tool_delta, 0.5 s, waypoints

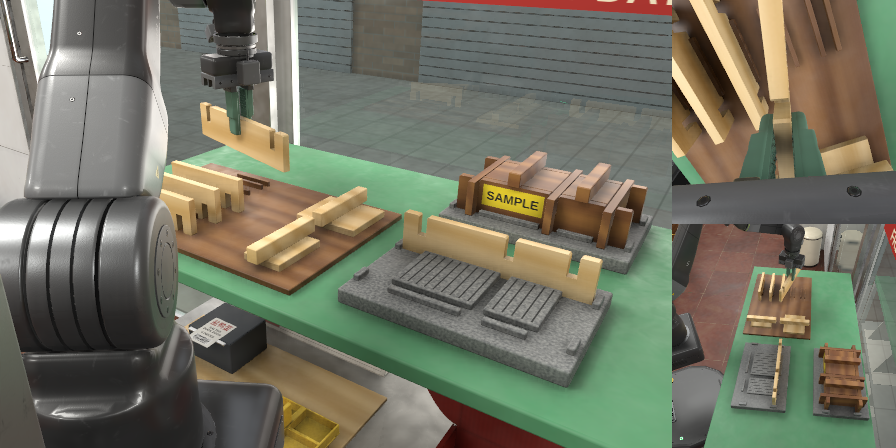R -160 283 1005, 0 100 0, 78 0 63, 11. Base. Camera 431, 0 42 91, 100 -1 0

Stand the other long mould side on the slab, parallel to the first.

R392502496501498574489 B500500500
